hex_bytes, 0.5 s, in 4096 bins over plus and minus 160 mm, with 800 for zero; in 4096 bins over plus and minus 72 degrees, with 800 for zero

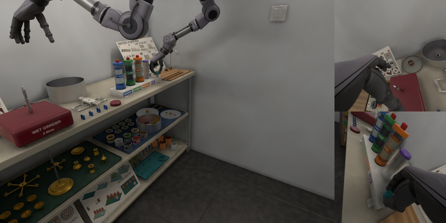R -84 359 1435, 0 100 0, -98 0 -19, 19, tips 15 29 124, 22 64 125, 5 63 125, -12 43 56, -28 40 51. L -499 68 826, 0 100 0, 99 0 -17, 96, tips 15 12 123, 26 -105 124, 5 -106 125, -16 -106 122, -40 -102 103. Base. Camera 1252, -1 42 91, 100 3 0

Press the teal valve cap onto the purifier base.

8007FE845800800800F7C82289C7C17F37AE7E38007BB7DA800800800800800800800800800800800800000800800800800800800800800800800800800800800800800800800
